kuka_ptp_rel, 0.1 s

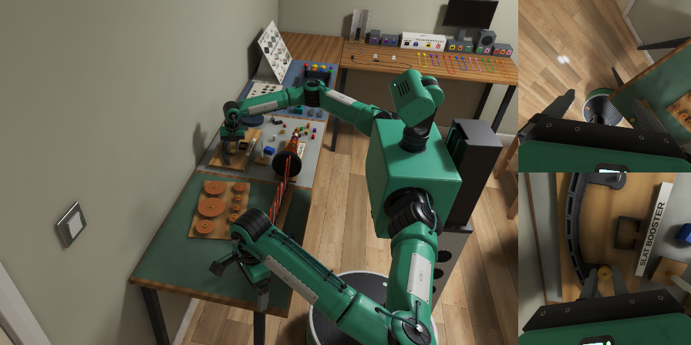R joints 87 51 -96 69 -89 80 98, 693 -459 46, 0 0 -100, -99 -17 0, 26. L joints 119 74 -100 106 103 -105 66, 498 456 284, 0 0 -100, 55 -84 0, 110. Torso joints 574. Base. Camera 424 1045 1116, 8 -78 -62, -99 -10 1

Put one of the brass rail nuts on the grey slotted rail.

R: PTP_REL {A1 -0.14, A2 -0.05, A3 0.25, A4 -0.05, A5 -0.17, A6 0.20, A7 12.70}
R: GRIP(0.0)
